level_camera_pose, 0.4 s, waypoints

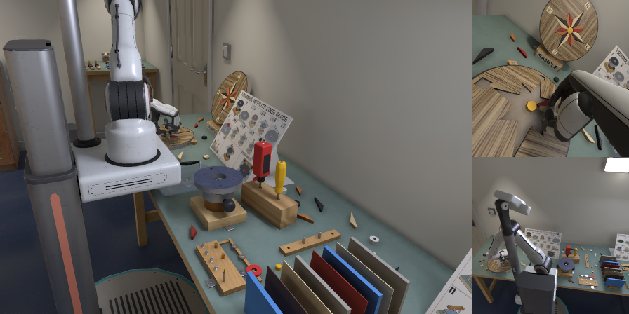R -293 579 1503, 8 100 -1, 93 -7 35, 0, tips 24 49 155, 26 79 157, 9 61 99, -14 58 88, -30 57 80. Base. Camera 1434, 2 41 91, 100 -4 0
R427645626508600499593493535000t500500500i500500500m500500500r500500500l500500500 B500500500

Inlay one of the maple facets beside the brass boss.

R427646626508600499594493534000t500502499i500499499l501500500
